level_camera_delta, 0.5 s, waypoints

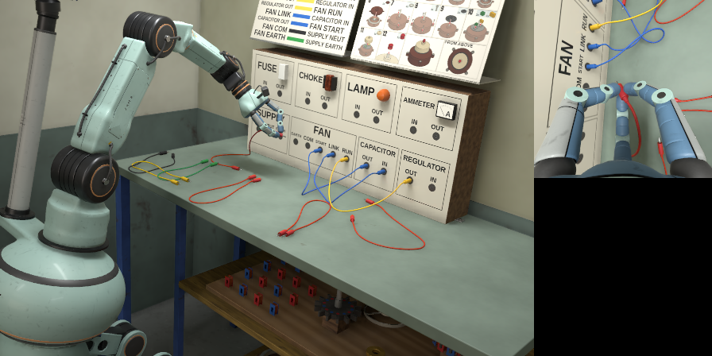R 61 484 1771, 69 71 -18, -73 65 -23, 7, tips 0 -13 144, 9 4 146, -10 5 146. Base. Camera 630, 2 34 94, 100 -7 0

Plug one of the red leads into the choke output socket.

R553437489458433456493t500505498i483495490m517496490 B500500500
